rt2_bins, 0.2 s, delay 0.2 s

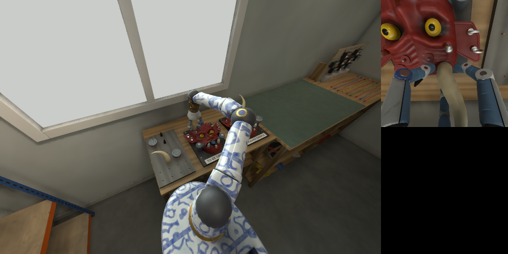R 555 -227 952, -1 -3 -100, 61 79 -3, 43, tips 0 -30 147, 26 15 146, -25 14 146. Base. Camera 10 112 1612, 60 -34 -72, -49 -87 0

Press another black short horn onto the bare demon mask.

0 128 128 157 128 128 128 178 128 129 128 128 127 129 129 127 128 128 128 128
